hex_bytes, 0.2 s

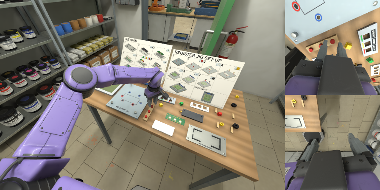R 634 273 135, 0 100 0, 96 0 -27, 94. L 62 540 467, 0 100 0, 87 0 49, 31. Base. Head 16 45. Camera 1471, 0 71 71, 100 0 0

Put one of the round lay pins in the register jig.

8008008008008008000007FC803894800800800AA4800800800800800
